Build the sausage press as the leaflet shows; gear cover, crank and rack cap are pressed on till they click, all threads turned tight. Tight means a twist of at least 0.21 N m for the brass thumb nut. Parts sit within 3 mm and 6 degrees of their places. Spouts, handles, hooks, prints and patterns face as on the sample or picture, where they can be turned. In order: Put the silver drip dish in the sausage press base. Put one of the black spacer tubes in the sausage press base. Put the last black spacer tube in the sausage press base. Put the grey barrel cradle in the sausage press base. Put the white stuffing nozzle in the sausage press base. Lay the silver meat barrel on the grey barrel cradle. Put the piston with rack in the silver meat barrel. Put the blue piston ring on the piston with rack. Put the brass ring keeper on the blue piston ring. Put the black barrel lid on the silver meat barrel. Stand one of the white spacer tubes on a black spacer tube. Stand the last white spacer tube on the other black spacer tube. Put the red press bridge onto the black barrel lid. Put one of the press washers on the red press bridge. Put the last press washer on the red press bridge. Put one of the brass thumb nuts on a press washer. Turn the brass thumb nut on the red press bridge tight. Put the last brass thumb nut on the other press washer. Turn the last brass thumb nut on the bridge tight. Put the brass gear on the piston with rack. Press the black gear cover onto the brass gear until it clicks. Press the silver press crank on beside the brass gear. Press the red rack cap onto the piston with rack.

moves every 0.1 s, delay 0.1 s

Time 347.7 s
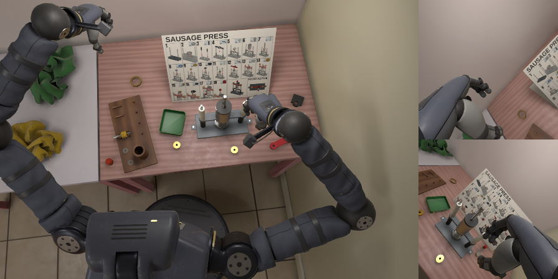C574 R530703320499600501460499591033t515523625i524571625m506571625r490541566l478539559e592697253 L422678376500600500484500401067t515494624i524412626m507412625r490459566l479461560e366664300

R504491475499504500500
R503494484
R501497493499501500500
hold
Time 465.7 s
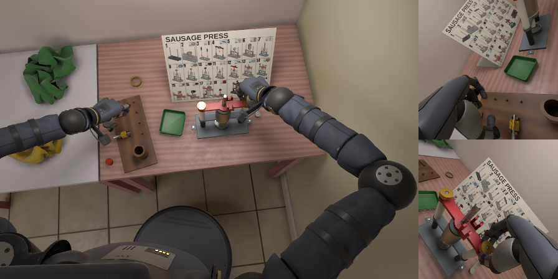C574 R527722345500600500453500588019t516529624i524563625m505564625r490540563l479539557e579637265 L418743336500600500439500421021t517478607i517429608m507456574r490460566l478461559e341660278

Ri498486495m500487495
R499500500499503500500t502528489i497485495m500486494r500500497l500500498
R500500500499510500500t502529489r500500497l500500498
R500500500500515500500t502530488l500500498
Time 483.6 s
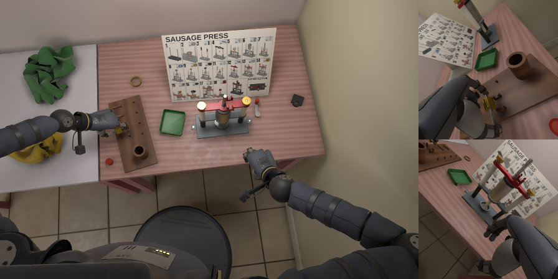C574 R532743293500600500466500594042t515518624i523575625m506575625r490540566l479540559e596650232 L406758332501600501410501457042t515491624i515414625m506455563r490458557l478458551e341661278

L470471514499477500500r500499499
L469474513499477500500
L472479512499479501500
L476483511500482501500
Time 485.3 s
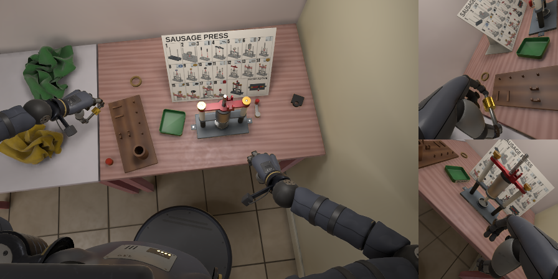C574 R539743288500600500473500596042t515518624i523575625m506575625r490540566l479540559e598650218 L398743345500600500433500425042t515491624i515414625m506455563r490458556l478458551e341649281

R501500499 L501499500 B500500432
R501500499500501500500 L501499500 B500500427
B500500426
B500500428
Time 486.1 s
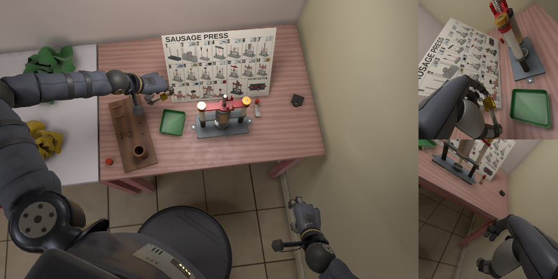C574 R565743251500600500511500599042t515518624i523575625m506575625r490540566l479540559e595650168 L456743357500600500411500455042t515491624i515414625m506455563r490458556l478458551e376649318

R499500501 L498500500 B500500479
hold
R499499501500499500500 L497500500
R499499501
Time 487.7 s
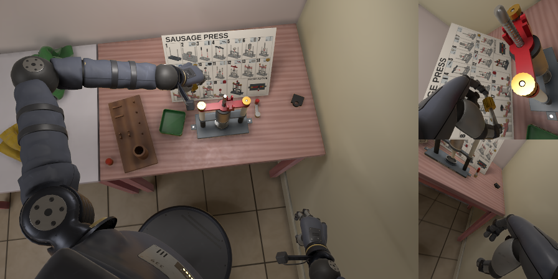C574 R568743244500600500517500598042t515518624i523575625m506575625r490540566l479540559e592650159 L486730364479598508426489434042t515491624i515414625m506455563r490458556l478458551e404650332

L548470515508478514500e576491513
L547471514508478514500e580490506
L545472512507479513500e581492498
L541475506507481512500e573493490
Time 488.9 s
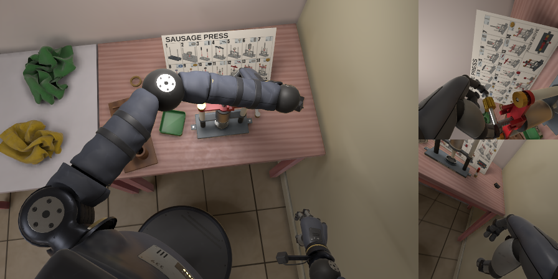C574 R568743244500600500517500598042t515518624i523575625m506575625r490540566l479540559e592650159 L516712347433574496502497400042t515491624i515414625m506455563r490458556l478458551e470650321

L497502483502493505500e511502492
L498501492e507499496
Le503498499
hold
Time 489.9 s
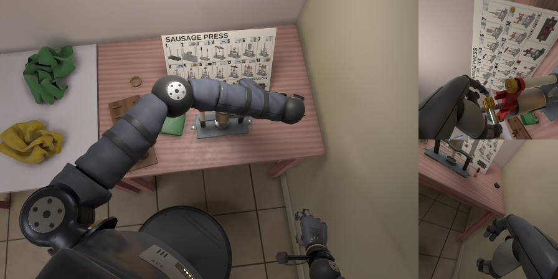C574 R568743244500600500517500598042t515518624i523575625m506575625r490540566l479540559e592650159 L514713341430571492511500401042t515491624i515414625m506455563r490458556l478458551e476650317

L499506499502500500500
L499512499503501500500
L500513499
L500510500501501500500
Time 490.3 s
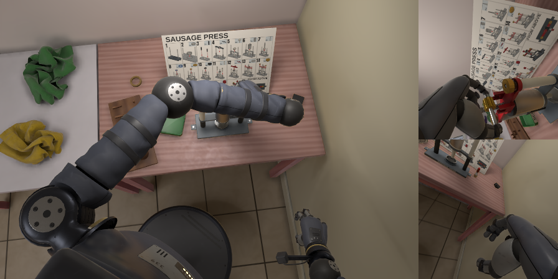C574 R568743244500600500517500598042t515518624i523575625m506575625r490540566l479540559e592650159 L514716341430571494510502401042t516491624i515414625m506455563r490458556l478458551e476652317

L500508500
L500507500
L499507500
L499507500
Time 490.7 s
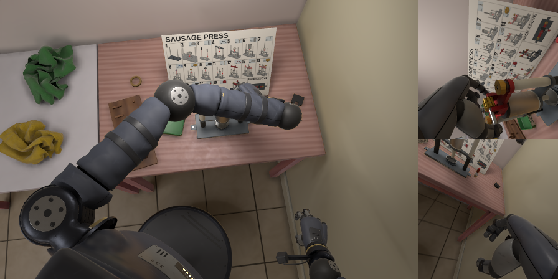C574 R568743244500600500517500598042t515518624i523575625m506575625r490540566l479540559e592650159 L515719341430571495509503400042t516491624i515414625m506455563r490458556l478458551e477654316

L499504500
hold
hold
Lt499488499i501512500
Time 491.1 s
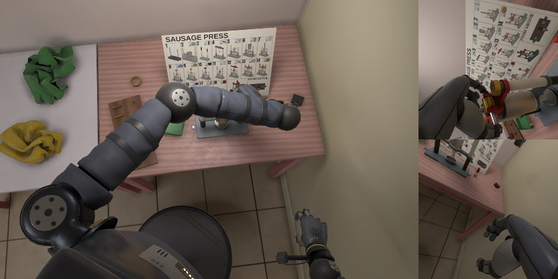C574 R568743244500600500517500598042t515518624i523575625m506575625r490540566l479540559e592650159 L515721341430571495509503400042t516491624i515414625m506455563r490458556l478458551e477655315

Lt499496500i500504500
Lt500501500i500499500
Lt500502500i500498500
Lt500503500i500497500
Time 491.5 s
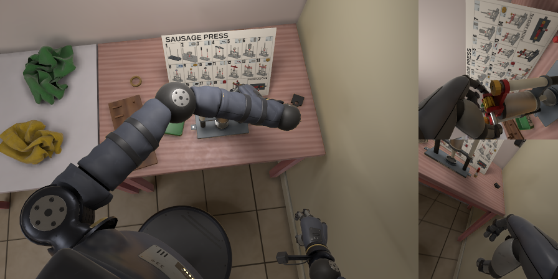C574 R568743244500600500517500598042t515518624i523575625m506575625r490540566l479540559e592650159 L515721341430571495509503400044t516492624i515413625m506455563r490458556l478458551e477655316

Lt500504500i500496500
Lt500507500i500494500m500501505r500500503l500502504
Lm500502507r500501504l500501503
Lm500502508r500500505l501502506
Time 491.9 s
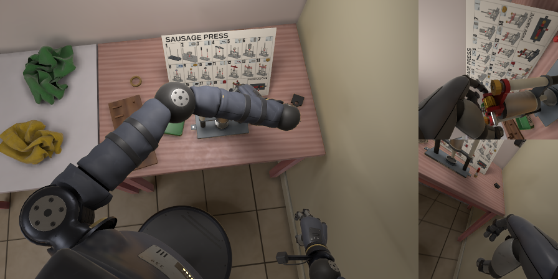C574 R568743244500600500517500598042t515518624i523575625m506575625r490540566l479540559e592650159 L514721341430571495509503400051t516497624i515408625m506456564r490458557l478459551e477655316

Lm500500506r500500504l500501503
Lm500499504r500500504l500500502
Lr500500502l500500502
Lr500500502
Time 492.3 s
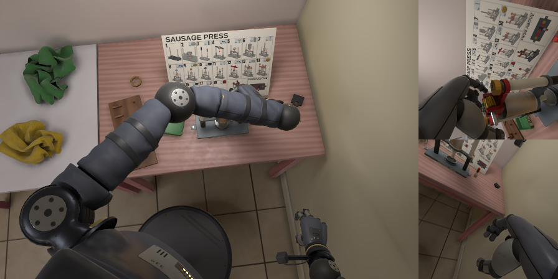C574 R568743244500600500517500598042t515518624i523575625m506575625r490540566l479540559e592650159 L514721341430571495509503400055t516500624i515405625m506457573r490458562l478460556e477655316

Lm500500501
L500499500r500501501l501500502
L499493500r500501501
L498486500500501499500
L494479504499505495500t499501500r500501501
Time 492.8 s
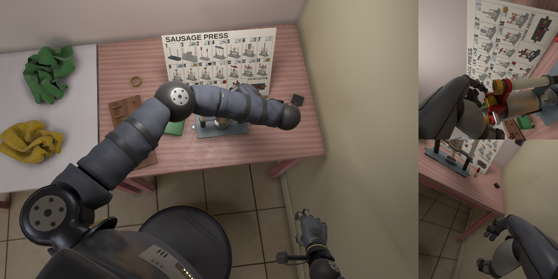C574 R568743244500600500517500598042t515518624i523575625m506575625r490540566l479540559e592650159 L514719341430571495509503400055t516500624i515405625m506457574r490459565l479461559e476655316

L488474508497509491500
Re500500501 L480470514495514486500e450460531
L475470517494517482500e436456530
L471475522493517481500e426467525
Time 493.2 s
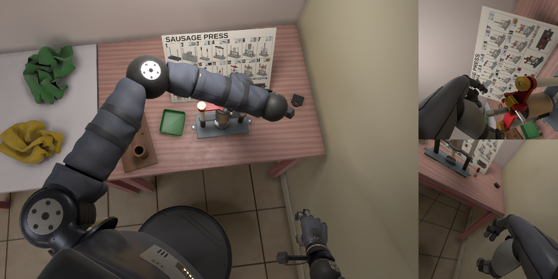C574 R568743244500600500517500598042t515518624i523575625m506575625r490540566l479540559e592650159 L509709346441581502493498400056t515502624i515405625m506457574r490460566l479461560e463644326

L469483527493518481500e421485518
L467488533493518481500e413500511
L466490536493518481500e413504502
L465491537494518481500
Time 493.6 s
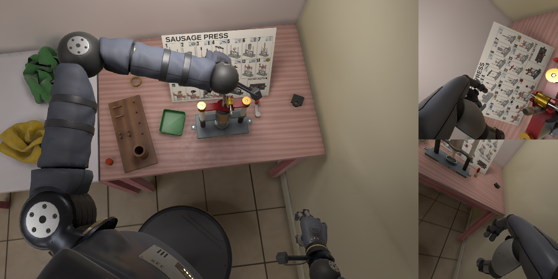C574 R568743244500600500517500598042t515518624i523575625m506575625r490540566l479540559e592650159 L495702360471596505462493408056t515502624i515405625m506457574r490460566l479461560e420636335

L467492536495517482500
L471493531495515484500
L477494525496512487500
L485496517497508491500
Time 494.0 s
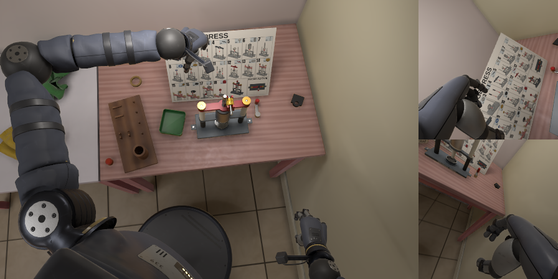C574 R567743244500600500517500598042t515518624i523575625m506575625r490540566l479540559e592650159 L484699373494600501441498419056t515502624i515405625m506457574r490460566l479461560e396639329

L491498512498505494500
L496499506499503497500
hold
hold
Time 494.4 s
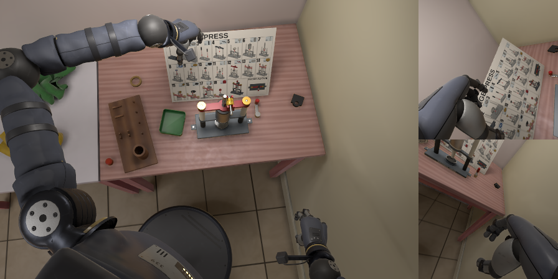C574 R568743244500600500517500598042t515518624i523575625m506575625r490540566l479540559e592650159 L482698377500600500437500422056t515502624i515405625m506457574r490460566l479461560e392640328

hold
B500500503
B500500510
L499500500 B500500522
L498500500 B500500535
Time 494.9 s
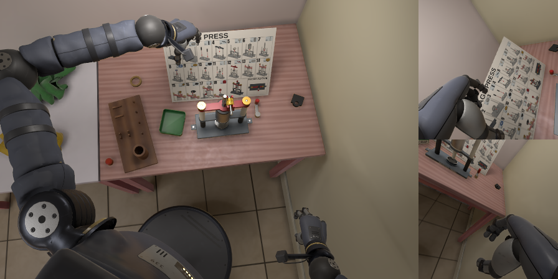C574 R567743247500600500515500599042t515518624i523575625m506575625r490540566l479540559e593650163 L477698377500600500440500420056t515502624i515405625m506457574r490460566l479461560e388640326

R499500501 B500500546
L497500501 B500500555
R499499501 B500500562
L499500500 B500500569
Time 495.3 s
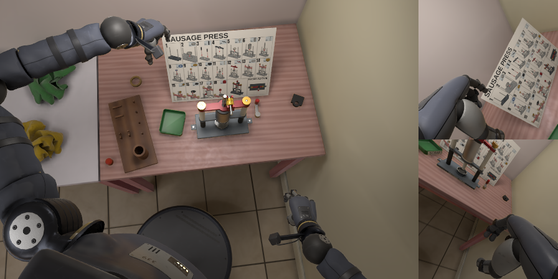C574 R560743261500600500501500600042t515518624i523575625m506575625r490540566l479540559e597650178 L453698378500600500451500413056t515502624i515405625m506457574r490460566l479461560e375640317

B500500574
R499500500 L499500499 B500500578
B500500580
B500500580
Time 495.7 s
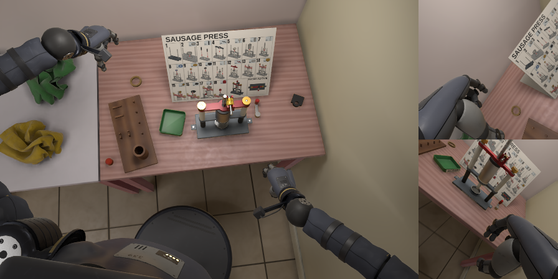C574 R544743283500600500479500598042t515518624i523575625m506575625r490540566l479540559e599650208 L415698373500600500471500404056t515502624i515405625m506457574r490460566l479461560e353640297

B500500578
B500500574
B500500568
L501500500 B500500561
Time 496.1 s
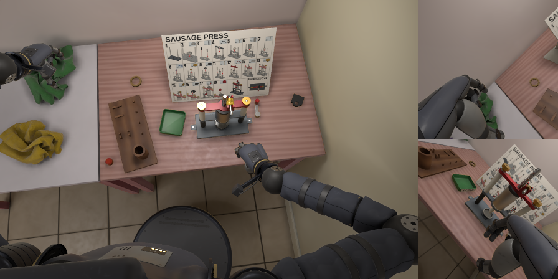C574 R524743300500600500458500591042t515518624i523575625m506575625r490540566l479540559e594650241 L377698358500600500493500400056t515502624i515405625m506457574r490460566l479461560e334640270

R501500500 B500500553
B500500543
L501499500 B500500532
R501500499 L502499501 B500500520
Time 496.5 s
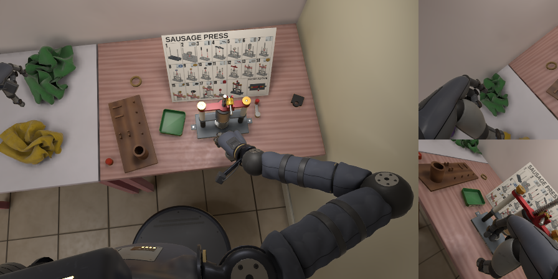C574 R509743309500600500445500583042t515518624i523575625m506575625r490540566l479540559e586650262 L355698345500600500508500400056t515502624i515405625m506457574r490460566l479461560e325640249

R502500499 B500500509
L502500501
hold
hold
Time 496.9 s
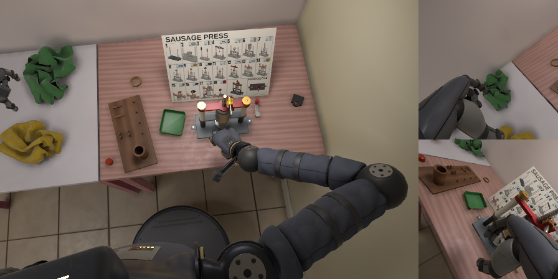C574 R507743310500600500443500582042t515518624i523575625m506575625r490540566l479540559e584650267 L352698342500600500511500401056t515502624i515405625m506457574r490460566l479461560e323640244

hold
R506500503500504500500t500496500i500504500m500504500
R515501507500509500500t500487500i500512500m500513500
R528502513500516500500t500485500i500515500m500515500
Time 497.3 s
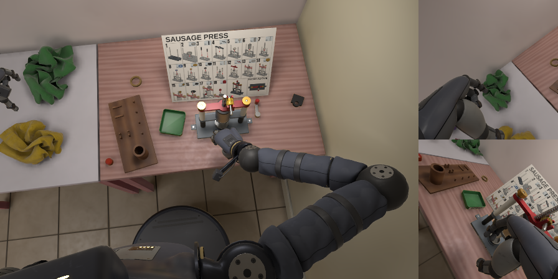C574 R510743311500600500448500585051t515514624i523580625m506580625r490540566l479540559e585650265 L352698343500600500511500401056t515502624i515405625m506457574r490460566l479461560e323640245

R537503517500522500500
R544503521500526500500
R546504523500528500500
R546505525501526499500
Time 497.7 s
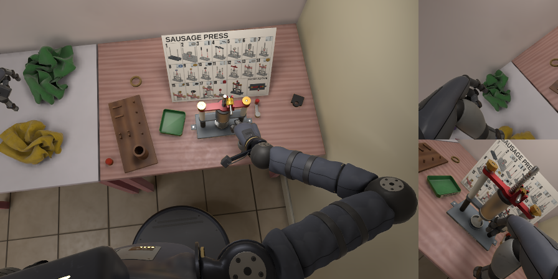C574 R525744318500600499477500597072t515503624i523591625m506591625r490540566l479540559e588650260 L353698342500600500511500401056t515502624i515405625m506457574r490460566l479461560e323640245

R545508527500523499500e500498501
R544510529500520500500e498499505
R542511531500517500500e496501509
R539514531500513499500
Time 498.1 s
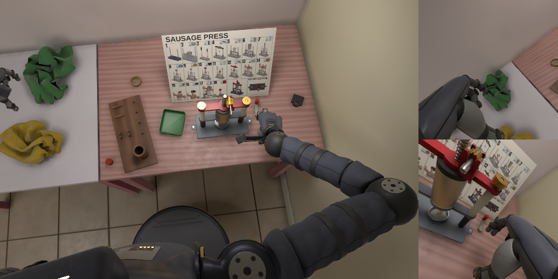C574 R546749331499600499512501599073t515503624i523591625m506591625r490540566l479540559e587651260 L352698342500600500511500401056t515502624i515405625m506457574r490460566l479461560e323640245

R538516533501510499500
R536518534501508500500
R536518535500507500500
R535517535500506499500
